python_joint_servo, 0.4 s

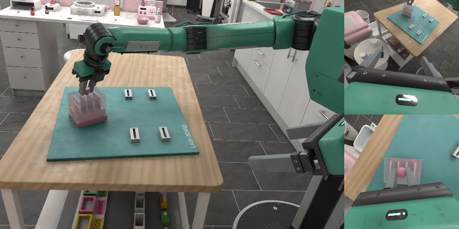R joints 76 33 -63 51 -134 93 79, 805 -460 129, 15 -36 -92, -92 -39 0, 24. L joints 59 39 -27 93 -83 86 -30, 658 200 312, 20 -78 -59, -96 -28 5, 110. Torso joints 639. Camera 1009 442 573, -45 -74 -50, -88 47 10
right.servo_j([1.327, 0.577, -1.093, 0.886, -2.341, 1.626, 1.372])
right.gripper.move(0.024)
left.servo_j([1.030, 0.685, -0.479, 1.629, -1.450, 1.504, -0.527])
left.gripper.move(0.110)
torso.move(0.639)

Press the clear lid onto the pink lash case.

right.servo_j([1.329, 0.580, -1.091, 0.893, -2.338, 1.632, 1.373])
right.gripper.move(0.000)
left.servo_j([1.027, 0.687, -0.478, 1.634, -1.449, 1.504, -0.526])
